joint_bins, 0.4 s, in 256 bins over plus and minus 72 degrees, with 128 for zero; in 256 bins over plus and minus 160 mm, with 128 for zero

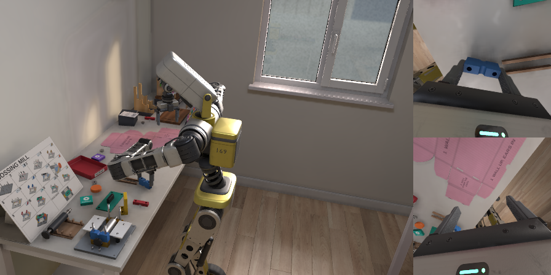R joints 71 86 -62 122 94 -99 81, 330 -370 231, -1 0 -100, -71 -70 1, 104. L joints 66 10 -95 99 65 -85 -21, 330 -33 36, 0 0 -100, 92 -39 0, 73. Torso joints 446. Base. Camera -282 1430 1072, 19 -88 -44, -97 -24 6

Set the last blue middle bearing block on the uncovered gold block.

128 128 128 128 128 128 128 240 135 132 136 138 137 118 132 144 128 128 128 128
